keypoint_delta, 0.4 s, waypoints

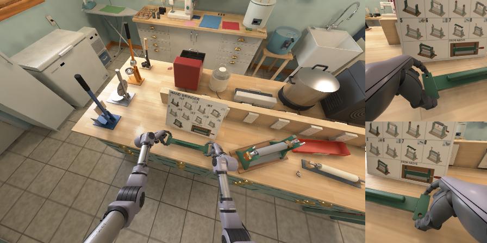R 175 858 261, -54 83 13, 33 6 94, 44, tips 15 7 124, 24 87 126, 5 45 63, -12 42 56, -28 40 50. L -108 859 337, 55 82 -15, -19 -6 -98, 44, tips 15 -7 124, 24 -87 126, 5 -45 63, -12 -43 55, -28 -40 51. Base. Head 0 60. Camera 902, 0 87 50, 100 0 0

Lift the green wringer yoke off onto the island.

R501525501504502514495500486t503523498i498478498m500500500r500500500l500500500 L500524501502502514496501485t504477498i498521498m500501500r500501501l500500500 B500500500
